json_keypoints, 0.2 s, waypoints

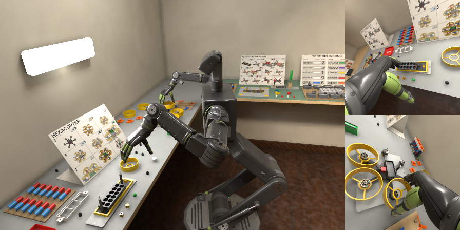R 357 -498 909, 0 -1 -100, 81 59 0, 93, tips 15 -8 124, 21 101 126, 4 99 126, -12 95 121, -28 96 107. L 401 398 1009, 0 -1 -100, -94 -35 0, 96, tips 15 12 123, 21 -106 124, 4 -106 125, -13 -107 122, -28 -104 102. Base. Camera 135 1319 1590, 10 -91 -39, -99 -7 -8
{"right": {"points": [356.6, -497.2, 1029.1, 311.5, -530.9, 909.1, 402.8, -464.8, 909.1], "thumb": [15.2, -7.6, 124.4], "index": [20.9, 101.3, 125.6], "middle": [3.9, 98.7, 125.7], "ring": [-12.2, 95.3, 121.2], "little": [-28.1, 95.7, 106.8]}, "left": {"points": [401.3, 398.8, 1128.9, 346.6, 377.9, 1009.2, 455.4, 418.2, 1008.7], "thumb": [15.0, 12.0, 123.1], "index": [21.1, -105.7, 124.2], "middle": [4.0, -106.2, 125.3], "ring": [-12.6, -106.9, 121.5], "little": [-28.2, -104.4, 102.2]}, "base": [0.0, 0.0, 0.000]}

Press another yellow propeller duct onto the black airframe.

{"right": {"points": [358.8, -496.2, 1026.4, 319.3, -525.7, 906.4, 399.4, -467.7, 906.5], "thumb": [15.8, 19.6, 127.4], "index": [19.1, 86.1, 128.7], "middle": [4.7, 85.9, 125.6], "ring": [-12.3, 95.2, 121.2]}, "left": {"points": [401.3, 398.6, 1128.9, 346.6, 378.2, 1009.2, 455.5, 418.1, 1008.7]}, "base": [-0.2, -0.5, 0.000]}
